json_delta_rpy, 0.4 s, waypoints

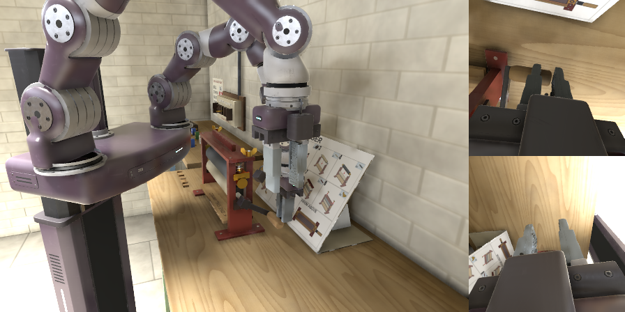R 480 -156 313, 2 0 -100, -72 -70 -1, 34. L 438 120 99, -1 0 -100, 63 -78 -1, 18. Base. Camera 555 -604 499, -32 90 -30, 94 34 -1

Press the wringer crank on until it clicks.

{"right": {"position": {"x": 0.9, "y": 0.2, "z": -0.4}}, "left": {"position": {"x": -37.4, "y": -29.0, "z": -54.1}, "rotation": {"roll": 0.0, "pitch": -0.2, "yaw": -0.1}}, "base": {"forward": 0.1, "left": -0.1, "turn_left": 0.0}}
